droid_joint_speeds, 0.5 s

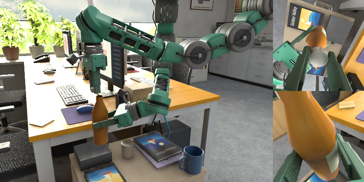R joints -38 -5 38 52 77 104 59, 524 -111 851, 62 -71 -34, -74 -67 4, 58. L joints -33 44 13 56 120 148 141, 528 -106 972, 0 0 -100, -20 -98 0, 31. Torso joints 296. Base. Camera 889 515 1193, -64 -71 -29, -74 67 0

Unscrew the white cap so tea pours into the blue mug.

[-0.44, -0.39, 0.06, 0.13, -0.29, 0.27, -0.37, 0.53, 0.01, 0.05, -0.03, -0.03, 0.01, -0.01, 0.05, 1.00, 0.000, 0.000, 0.000, 0.000]
